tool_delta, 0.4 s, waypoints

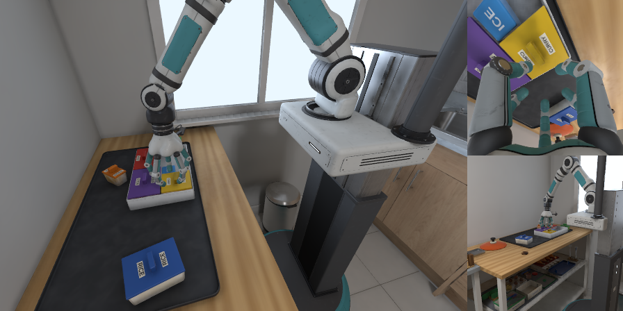R -200 429 534, 0 99 -10, 31 -10 -94, 69, tips 0 -46 147, 39 -13 147, 24 33 146, -24 33 146, -39 -13 147. Base. Camera 1428, 0 55 84, 100 -1 0

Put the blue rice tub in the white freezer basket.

R462642515506502488498t500505500i500500500m501500500r499501500l500500500 B500500500
